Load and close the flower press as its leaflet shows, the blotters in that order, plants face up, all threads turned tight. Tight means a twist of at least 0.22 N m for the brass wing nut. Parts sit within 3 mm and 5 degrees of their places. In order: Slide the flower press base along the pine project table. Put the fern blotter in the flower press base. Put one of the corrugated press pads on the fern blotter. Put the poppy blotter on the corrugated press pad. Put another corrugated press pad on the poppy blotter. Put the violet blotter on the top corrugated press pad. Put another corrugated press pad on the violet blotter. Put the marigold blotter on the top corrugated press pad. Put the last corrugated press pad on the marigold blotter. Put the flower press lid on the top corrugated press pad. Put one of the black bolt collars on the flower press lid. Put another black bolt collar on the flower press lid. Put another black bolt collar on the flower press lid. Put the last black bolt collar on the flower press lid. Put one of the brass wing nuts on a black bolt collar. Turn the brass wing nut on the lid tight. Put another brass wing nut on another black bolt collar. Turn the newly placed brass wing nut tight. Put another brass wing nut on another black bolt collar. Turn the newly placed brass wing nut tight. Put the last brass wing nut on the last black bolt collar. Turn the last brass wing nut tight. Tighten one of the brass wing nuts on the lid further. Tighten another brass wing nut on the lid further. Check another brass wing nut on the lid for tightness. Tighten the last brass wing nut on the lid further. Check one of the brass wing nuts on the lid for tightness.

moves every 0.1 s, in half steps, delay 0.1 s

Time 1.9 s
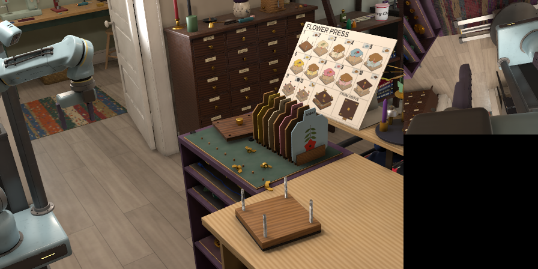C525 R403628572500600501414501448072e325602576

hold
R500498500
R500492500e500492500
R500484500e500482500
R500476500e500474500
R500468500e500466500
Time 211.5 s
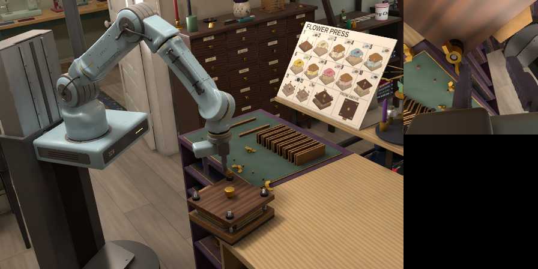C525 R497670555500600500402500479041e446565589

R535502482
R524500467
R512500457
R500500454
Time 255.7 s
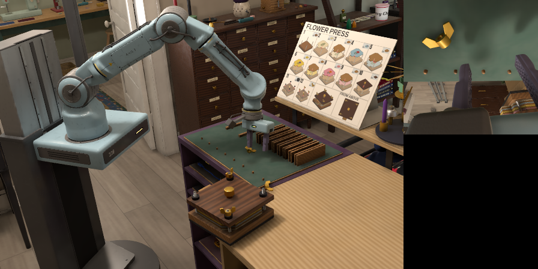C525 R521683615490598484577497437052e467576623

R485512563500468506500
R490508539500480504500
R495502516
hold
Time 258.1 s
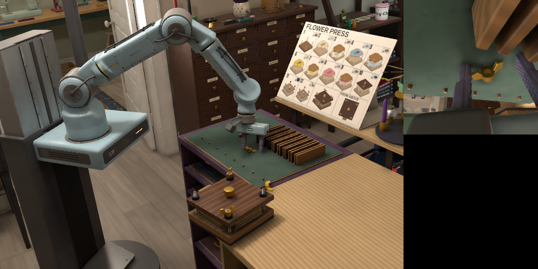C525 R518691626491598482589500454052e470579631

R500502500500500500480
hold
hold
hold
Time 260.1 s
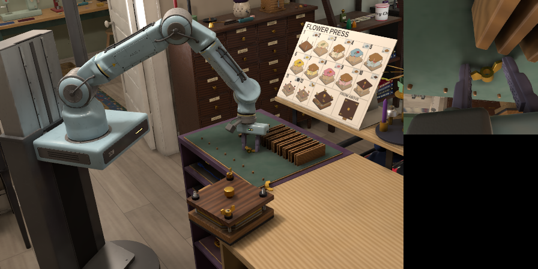C525 R518691626491598482589500454037e470579630

hold
hold
hold
R500490500
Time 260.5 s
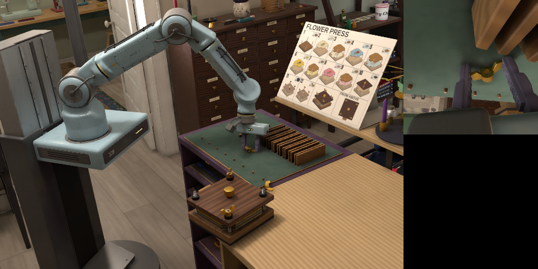C525 R518691626491598482589500454037e470579630

R500476498
R505462486498508498500
R509456474494518498500
R514466459492528498500
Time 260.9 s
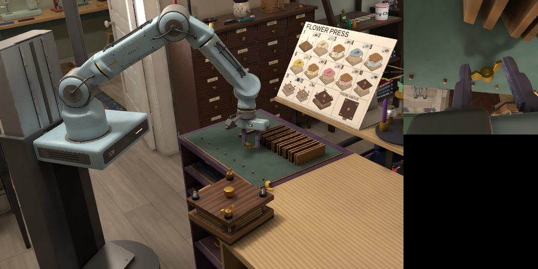C525 R518686624491598481587498450037e468576630

R515482451490534499500
R515494447488536497500
R515498447486534497500
R513498447486532495500
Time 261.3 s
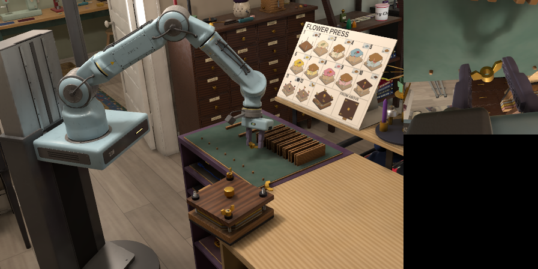C525 R521682613487596476572492431037e468576629

R513498447486532495500
R511496447486532495500
R513496447486532493500
R511494445486532493500
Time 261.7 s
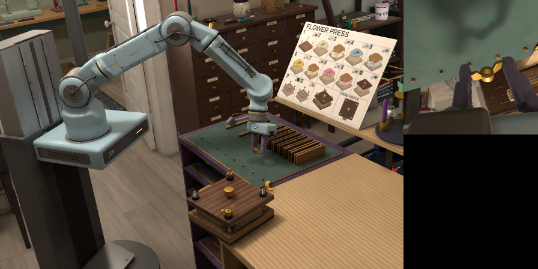C525 R524681601484594469552482417037e470580629

R509494445484532493500
R509494447484532493500
R509492447483530491500
R507492446483530491500
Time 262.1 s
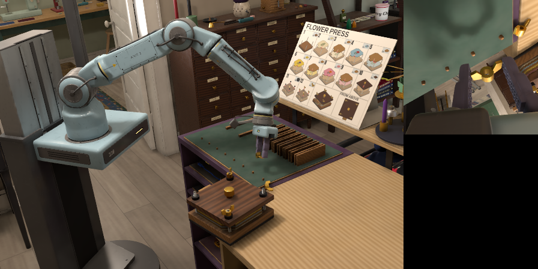C525 R526680590481591463529469409037e472585628

R507492448483530489500
R507490448481530489500
R507490448481528489500
R507488448481528489500
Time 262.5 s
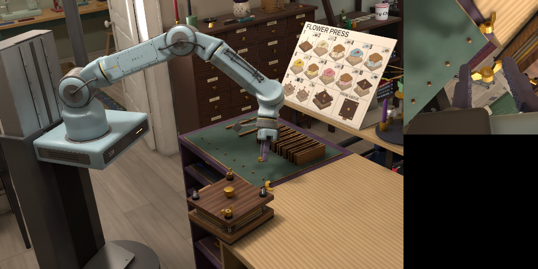C525 R528678578479587455505455411037e474590626

R505488448481528487500
R505488450479526487500
R503488450479526487500
R503488450479526485500
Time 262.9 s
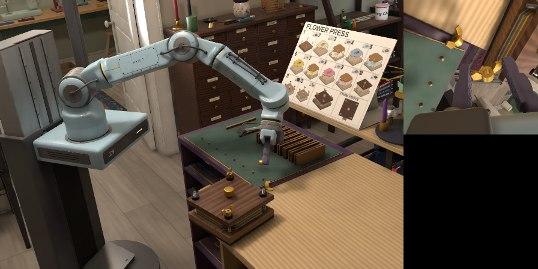C525 R529675567477582448482444419037e475595625

R503488450479524483500
R503486452477524483500
R504486454479524483500
R504488454479522483500
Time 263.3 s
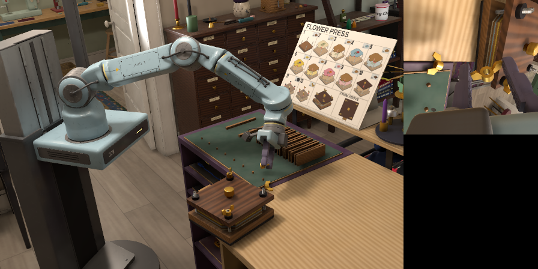C525 R530672556476576439461435435037e477600623

R504486454477522481500
R502486456477520481500
R502486458477520479500
R502488458477520479500
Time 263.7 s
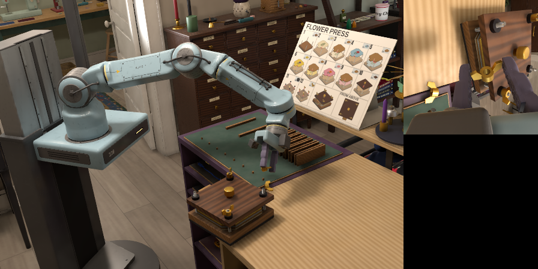C525 R531669546476569431442433454037e477605621

R504486460477518479500
R500488462477516477500
R498486464477516477500
R498488468477514477500
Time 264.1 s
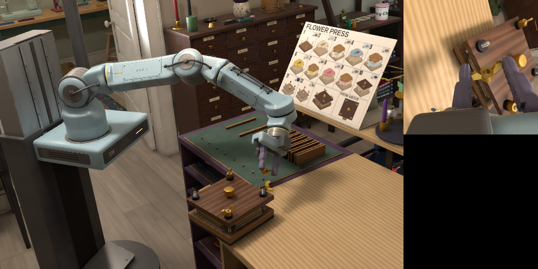C525 R531666536477559422424439477037e478611618

R498490468477512475500
R496488470477512475500
R495488472477510475500
R493490476477508473500
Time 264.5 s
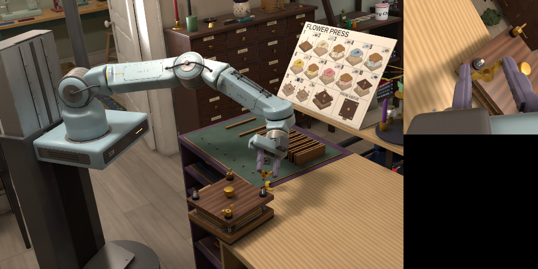C525 R530664531479550416414450492037e478613619

R493490478476508471500
R493492480477508473500
R495494484477506473500
R495494488476504471500
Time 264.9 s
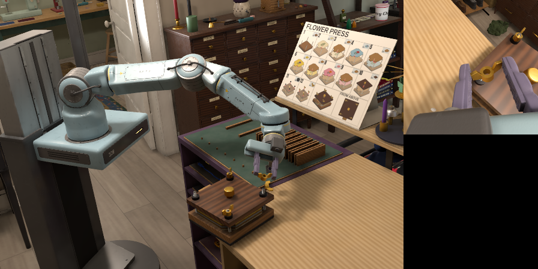C525 R529663526483538409405469504037e479616622

R493494490478502471500
R494498492478500471500
R496500496480498471500
R498510500487498479500
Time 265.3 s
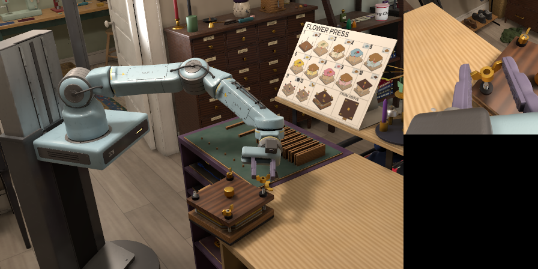C525 R528662524489526404401491509037e480621628

R498516502493500490500
R498514500496500496500
hold
hold
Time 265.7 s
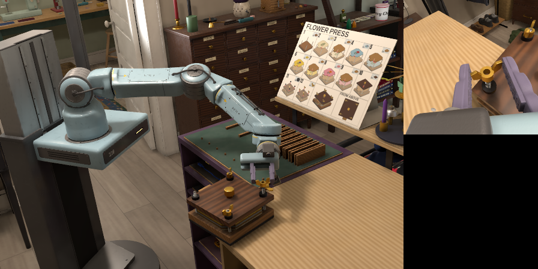C525 R527664524492521403400500508037e480626631

hold
R502504502
R502508504
R500510502
R500506500
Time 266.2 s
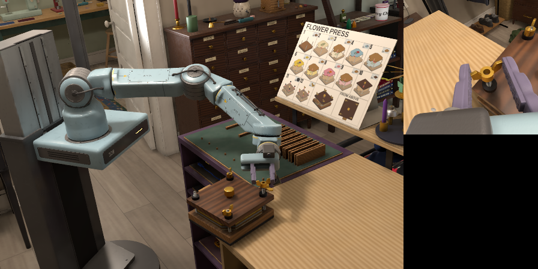C525 R528665524492522403400499508037e480627631

R500502500
hold
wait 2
R500502500
hold
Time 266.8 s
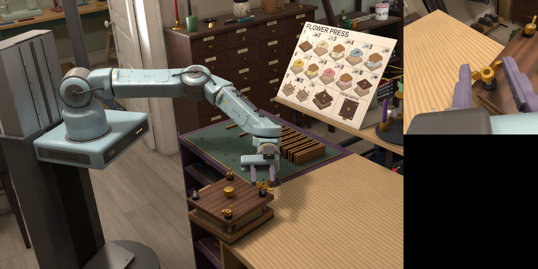C525 R528666524492522403400499508037e480628631

R500502500
R500502500
R500504500
hold
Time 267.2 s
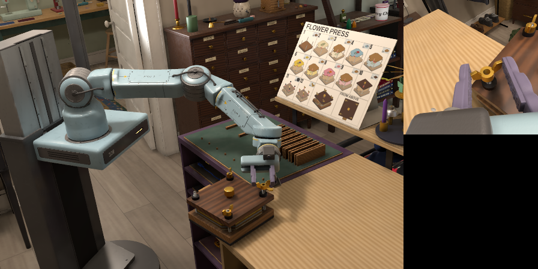C525 R528666524492522403400499508037e480628631

R500504500
R500506500
R500508500
R500510500
